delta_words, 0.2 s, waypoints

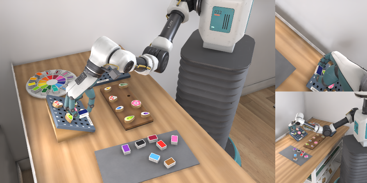R -180 567 671, -1 100 0, -86 0 -51, 28, tips 15 25 124, 24 68 125, 7 68 125, -10 43 56, -22 41 51. Base. Camera 703, 1 58 81, 100 -1 0

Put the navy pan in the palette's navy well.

R near 1 close 15t500509498i500496499m499496499r500500500l500500500 B494504437
